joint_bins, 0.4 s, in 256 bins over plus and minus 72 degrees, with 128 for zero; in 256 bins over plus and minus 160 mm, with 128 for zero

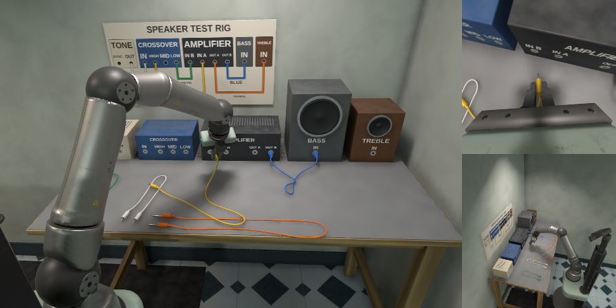R joints 21 29 -14 94 37 48 -72, 589 -252 872, 41 13 -90, 29 -96 -1, 11. Torso joints 362. Base. Camera -379 -356 1431, 87 5 -49, 4 -100 -3

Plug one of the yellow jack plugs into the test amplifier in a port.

122 133 120 128 136 114 147 0 128 128 128 128
